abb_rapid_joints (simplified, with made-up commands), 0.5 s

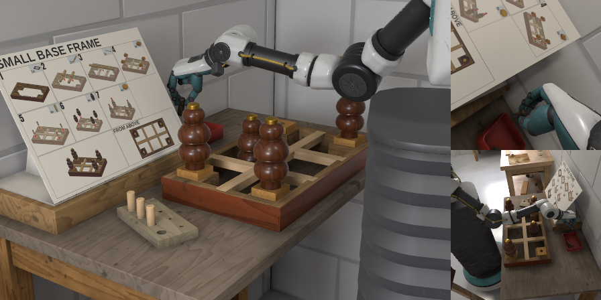R joints 31 27 68 20 -46 -15, 624 -495 127, 27 -26 -93, 96 4 26, 7, tips 14 34 124, 24 57 126, 6 56 125, -10 43 56, -22 41 51. Torso joints 404. Base. Camera 131 1024 566, 23 -91 -34, -97 -24 -1
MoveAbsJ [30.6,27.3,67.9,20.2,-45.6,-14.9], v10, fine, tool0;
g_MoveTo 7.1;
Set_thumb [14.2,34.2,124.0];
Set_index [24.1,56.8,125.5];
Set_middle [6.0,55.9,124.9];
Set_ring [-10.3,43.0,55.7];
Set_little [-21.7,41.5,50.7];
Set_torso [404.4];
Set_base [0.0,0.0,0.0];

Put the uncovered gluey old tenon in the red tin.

MoveAbsJ [29.2,28.1,62.2,20.3,-33.9,-18.0], v80, fine, tool0;
g_MoveTo 0.0;
Set_thumb [17.9,42.1,122.1];
Set_index [22.1,48.9,122.5];
Set_middle [6.0,54.7,124.8];
Set_ring [-10.5,43.3,55.5];
Set_little [-21.3,41.4,50.7];
Set_base [-0.2,0.2,0.0];
